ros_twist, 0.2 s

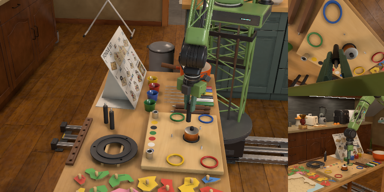R 939 104 111, 0 -1 -100, 26 96 0, 18. Base. Camera 2158 504 885, -78 -39 -49, -45 89 0

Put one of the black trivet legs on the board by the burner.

twist: {linear: {x: -0.057, y: 0.159, z: -0.024}, angular: {x: 0.00, y: -0.02, z: 0.35}}
gripper: {position: 0.000}
cmd_vel: {linear: {x: 0.000, y: 0.000}, angular: {z: 0.00}}
